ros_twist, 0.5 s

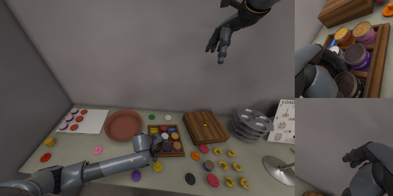R 577 -187 578, 0 0 -100, 100 0 0, 96, tips 17 -13 122, 29 106 123, 6 107 125, -18 107 121. L 426 -2 52, 0 0 -100, -81 59 0, 53, tips 17 -13 123, 27 -82 125, 6 -82 124, -13 -42 59. Base. Camera 133 12 725, 73 10 -67, 14 -99 0

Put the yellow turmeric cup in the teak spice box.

right_twist: {linear: {x: 0.000, y: 0.000, z: 0.000}, angular: {x: 0.00, y: 0.00, z: 0.00}}
right_gripper: {position: 0.096}
right_thumb: {thumb_x: 0.000, thumb_y: 0.000, thumb_z: 0.000}
right_index: {index_x: 0.000, index_y: 0.000, index_z: 0.000}
right_middle: {middle_x: 0.000, middle_y: 0.000, middle_z: 0.000}
right_ring: {ring_x: 0.000, ring_y: 0.000, ring_z: 0.000}
left_twist: {linear: {x: -0.001, y: 0.006, z: 0.061}, angular: {x: 0.00, y: 0.00, z: 0.02}}
left_gripper: {position: 0.054}
left_thumb: {thumb_x: 0.000, thumb_y: 0.000, thumb_z: 0.000}
left_index: {index_x: 0.000, index_y: 0.002, index_z: 0.000}
left_middle: {middle_x: 0.000, middle_y: 0.002, middle_z: 0.000}
left_ring: {ring_x: 0.000, ring_y: 0.002, ring_z: 0.009}
cmd_vel: {linear: {x: 0.000, y: 0.000}, angular: {z: 0.000}}
